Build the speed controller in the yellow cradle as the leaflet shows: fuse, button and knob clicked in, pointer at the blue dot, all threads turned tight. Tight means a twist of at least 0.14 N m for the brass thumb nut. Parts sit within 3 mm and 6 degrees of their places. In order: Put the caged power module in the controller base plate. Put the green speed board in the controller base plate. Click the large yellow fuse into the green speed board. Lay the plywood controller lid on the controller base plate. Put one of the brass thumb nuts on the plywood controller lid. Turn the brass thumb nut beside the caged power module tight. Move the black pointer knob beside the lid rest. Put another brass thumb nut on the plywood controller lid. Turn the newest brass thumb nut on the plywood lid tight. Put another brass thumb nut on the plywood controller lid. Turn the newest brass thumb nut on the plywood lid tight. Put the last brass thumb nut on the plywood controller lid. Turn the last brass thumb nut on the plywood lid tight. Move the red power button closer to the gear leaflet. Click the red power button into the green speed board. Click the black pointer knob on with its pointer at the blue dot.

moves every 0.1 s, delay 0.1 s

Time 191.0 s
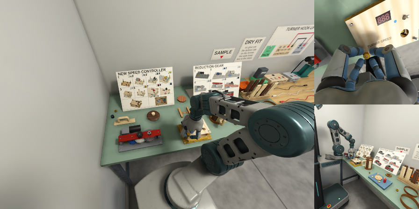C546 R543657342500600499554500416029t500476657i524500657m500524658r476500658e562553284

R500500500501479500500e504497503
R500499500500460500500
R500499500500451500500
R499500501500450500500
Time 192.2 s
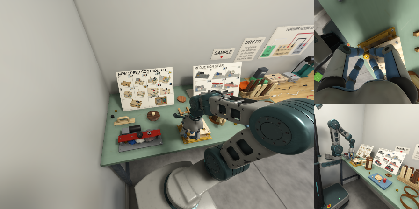C546 R543657342500600500588500548029t500476657i524500657m500524657r475500658e563552285

hold
Rt500505500i496500500m500495500r506500500
hold
Rt500505500i495500500
Rt500505500i495500500m500495500r506500500
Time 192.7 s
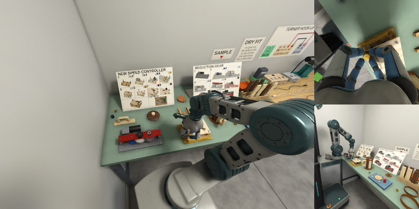C546 R543657342500600500588500548023t500479657i522500657m500522657r479500658e563552285

Rt500505500m500495500r506500500
Rt500499500i495500500m500495500r501500499
Rt500502499i499500499m500499499r504500498
Rt500508496i491500495m500491495r512500494
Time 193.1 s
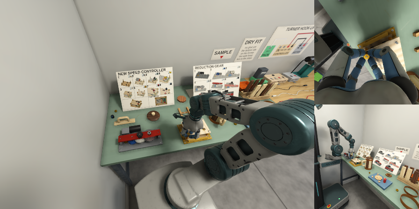C546 R543657342500600500588500548018t500481658i518500658m500518658r481500659e563552285

Rt500514493i483500490m500483490r520500489
Rt500516492i478500488m500478488r525500486
R500501500500504500500
R500501500500518500500
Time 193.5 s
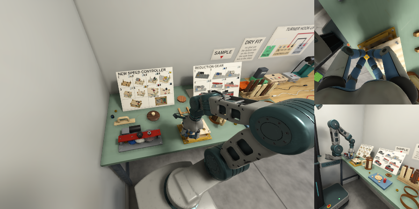C546 R543658342500600500588500548014t500483657i516500656m500517657r483500658e563552285

R500500500500533500500
R500500500500542500500
R500501500500541500500t500512494i483500490m500483490r520500489
R500501500500526500500t500513493i481500489m500480489r522500488
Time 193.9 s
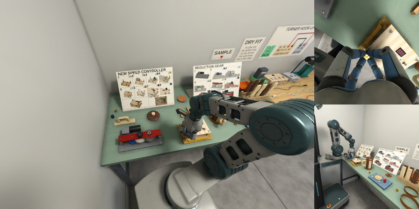C546 R543658342500600500600500502013t500484657i516500657m500517657r484500657e563552285

Rt500514493i479500488m500479488r523500487
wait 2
Rt500507497i489500495m500489495r512500494
Rt500499500i501500500m500500501r499500500
Rt500498500i502500500m500502500r498500500
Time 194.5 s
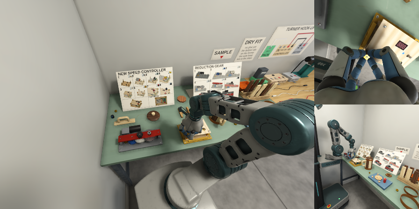C546 R543657342500600500599500488015t500484657i517500657m500517657r483500658e563552285

Rt500496500i504500500m500504500r496500500
R500501500
Rm500503500
Rm500503500
Ri502500500
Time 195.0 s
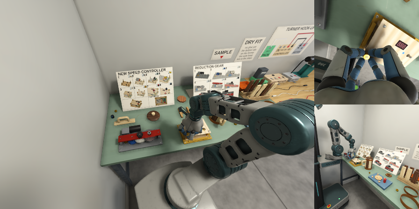C546 R543658342500600500599500487022t500479657i520500656m500520656r479500658e563552285

R500499500
R500496500i502500501
R500492500m500500501r499500500
R500490500t500499500
R500492500
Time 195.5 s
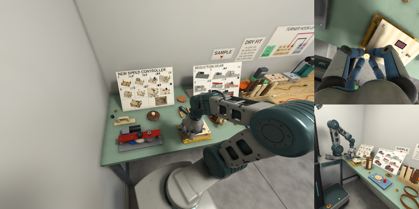C546 R543656342500600500599500487024t500479657i522500657m500522657r478500658e563552284

R500496500
hold
hold
Rt500494500i506500500m500506500r495500499
hold
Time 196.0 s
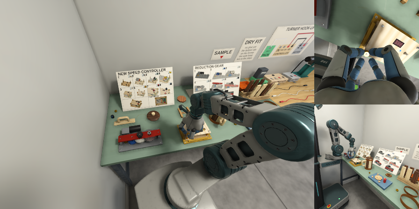C546 R543654342500600500599500487024t500478657i522500657m500522657r478500658e563553282

hold
Ri502500500m500502500r498500500
hold
hold
Rt500510502i501500500m500503500r499500500
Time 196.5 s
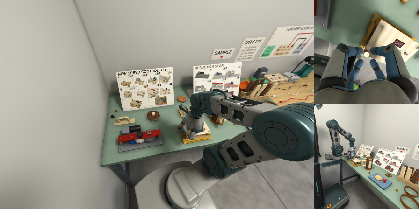C546 R543654342500600500599500487036t500473657i527500657m500527657r473500657e563553282

Rt500518496
Rt500526486
Rt500526484
Rt500523481
